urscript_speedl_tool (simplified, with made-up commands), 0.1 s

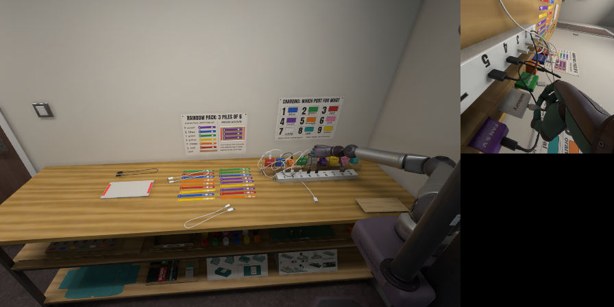R 525 702 1147, -6 50 87, -100 -1 -6, 1, tips 16 36 106, 18 58 108, 7 45 62, -10 43 56, -22 42 51. Base. Camera 823, 0 52 85, 100 0 0

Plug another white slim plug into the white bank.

speedl(in_tool([0.007, -0.005, 0.003, -0.30, -0.08, 0.52]), a=5)
rq_move(255)
set_thumb([0.000, 0.000, 0.000])
set_index([0.000, 0.000, 0.000])
set_middle([0.000, 0.000, 0.000])
set_ring([0.000, 0.000, 0.000])
set_little([0.000, 0.000, 0.000])
set_base([0.000, 0.000, 0.00])
